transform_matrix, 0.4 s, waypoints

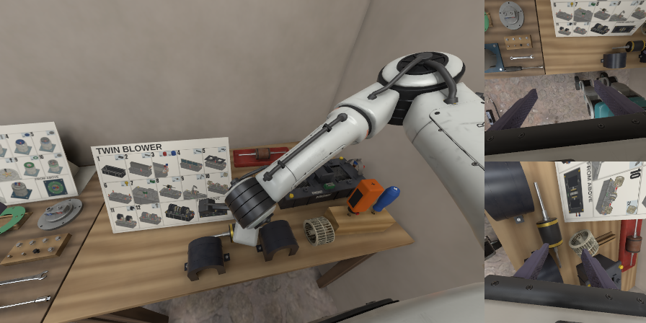R 387 -105 116, 40 -14 -91, 81 -41 42, 73. L 330 320 388, 0 0 -100, 0 -100 0, 128. Base. Camera 151 -21 561, 72 -19 -67, -25 -97 0
right matrix: 0.430 0.812 0.395 0.387 0.902 -0.408 -0.144 -0.105 0.045 0.418 -0.907 0.116; gripper: 0.073
left matrix: 1.000 0.001 0.001 0.330 0.001 -1.000 0.000 0.320 0.001 0.000 -1.000 0.388; gripper: 0.128
base: 0.000 0.000 0.000

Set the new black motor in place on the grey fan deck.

right matrix: 0.160 0.875 0.456 0.372 0.987 -0.148 -0.062 -0.083 0.014 0.460 -0.888 0.108; gripper: 0.076
left matrix: 1.000 0.001 0.001 0.330 0.001 -1.000 -0.001 0.320 0.001 0.001 -1.000 0.388
